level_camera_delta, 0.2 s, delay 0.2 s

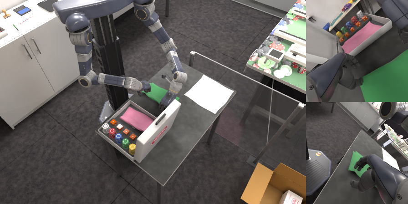R -90 1249 1021, 0 100 1, 65 -1 76, 37, tips 15 21 124, 24 73 125, 6 73 125, -10 40 66, -22 39 60. L 56 1250 891, 0 100 0, 65 0 76, 37, tips 15 -21 124, 24 -73 125, 6 -73 126, -10 -41 66, -21 -39 59. Base. Camera 1284, -2 80 60, 100 2 0

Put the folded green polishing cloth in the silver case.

R499493498500500500507t500496500i500504500m500504500r500499500l500500500 L498493498500500500507t500504500i500496500m500496500r500500499l500500500 B500500500
